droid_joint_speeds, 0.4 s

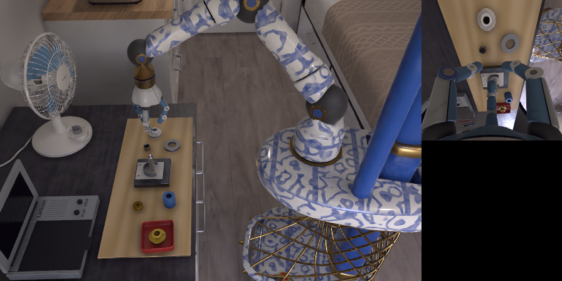R joints 28 44 44 86 -32 63 -135, 584 7 138, 0 1 -100, -93 37 0, 40, tips 0 -28 146, 25 14 146, -24 13 146. Torso joints 473. Base. Camera 211 856 911, 15 -71 -69, -98 -20 -1

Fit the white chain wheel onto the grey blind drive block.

[0.15, 0.27, -0.12, -0.28, -0.10, -0.01, -0.33, 0.71, 0.000, 0.000, 0.000, 0.000, 0.000, 0.000, 0.000, 0.000, 0.000, 0.000, 0.000, 0.000, 0.000]
